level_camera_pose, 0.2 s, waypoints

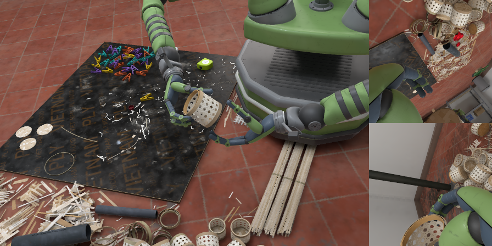R -27 620 723, 72 -12 -69, -58 45 -68, 83, tips 8 -7 146, 24 91 144, 6 92 145. L 36 672 703, -90 -40 17, 41 -91 2, 116, tips 15 24 142, 23 -106 144, 6 -107 144. Camera 1101, -7 69 72, 99 11 0
R493655431572488431442545432083t500500500i500500500m500500500 L509668426410460517541409502116t500500500i500500500m500500500

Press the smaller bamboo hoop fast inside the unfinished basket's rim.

R493655431571487431442546433069t503531504i498468495m500483498 L508668426410460516541409500116t500501500i500501500m500501500
